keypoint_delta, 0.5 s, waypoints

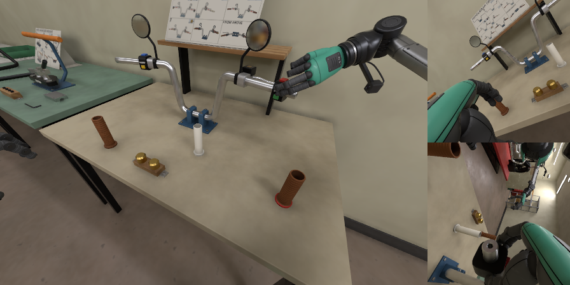R 207 160 450, -61 57 55, -67 2 -75, 44, tips 15 18 124, 24 77 125, 6 77 126, -10 43 56, -22 42 51. L -378 241 189, 13 89 45, -23 46 -86, 66, tips 15 -6 124, 23 -87 126, 7 -87 125, -10 -41 66, -22 -39 59. Base. Head -6 26. Camera 427, 2 64 77, 100 -2 0

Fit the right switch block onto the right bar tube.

R470501528489500488509498511t501533491i499483497m499482495r500499500l501500500 L500500499501498505499502497t500500500i500500500m500500500r500500500l500500500 B500500500 E501500
